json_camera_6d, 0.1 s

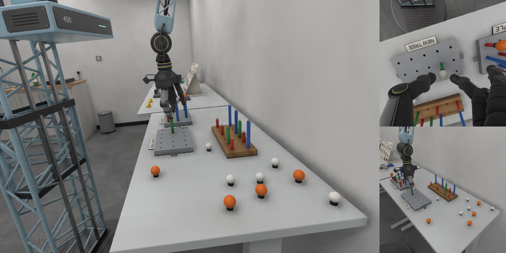R -83 -72 957, 10 92 38, 24 -39 89, 32, tips 0 -28 175, 30 106 170, 0 27 178, -30 106 170. Camera 364, -8 -94 -32
{"arm": {"position": [-0.083, -0.072, 0.957], "rotation": [-0.965, -0.005, 0.261, 0.242, -0.391, 0.888], "gripper": 0.032, "thumb": [0.000, -0.028, 0.175], "index": [0.030, 0.106, 0.170], "middle": [0.000, 0.027, 0.178], "ring": [-0.030, 0.106, 0.170]}}

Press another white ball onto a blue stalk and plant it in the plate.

{"arm": {"position": [-0.077, -0.085, 0.946], "rotation": [-0.965, -0.004, 0.262, 0.242, -0.391, 0.888], "gripper": 0.035, "thumb": [0.000, -0.031, 0.175], "index": [0.030, 0.121, 0.159], "middle": [0.000, 0.028, 0.177], "ring": [-0.030, 0.121, 0.159]}}
